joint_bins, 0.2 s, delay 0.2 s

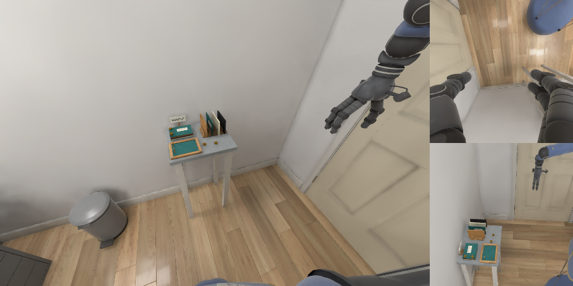R joints 1 131 -1 118 -69 35 34, 530 -589 281, 0 0 -100, 0 100 0, 121, tips 0 -74 177, 15 70 178, -15 70 178. Torso joints 563. Base. Camera 138 -19 588, 76 -10 -65, -13 -99 0

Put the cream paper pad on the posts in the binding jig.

128 128 128 128 128 128 128 153 128 132 128 128 122 128 128 122 128 128 128 128 128
